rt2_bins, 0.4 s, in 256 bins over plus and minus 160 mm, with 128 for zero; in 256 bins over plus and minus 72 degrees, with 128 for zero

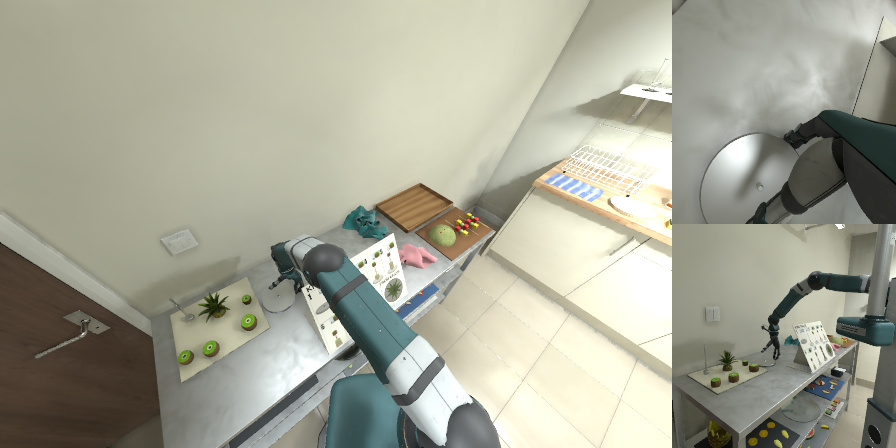R 486 453 51, -30 51 -81, 33 -74 -59, 96, tips 15 -12 123, 21 105 124, 4 106 125. Base. Camera 22 182 918, 71 8 -70, 11 -99 0

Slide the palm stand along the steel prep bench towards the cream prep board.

0 134 118 171 129 127 132 0 128 128 128 128 127 129 128 132 128 128 128 128
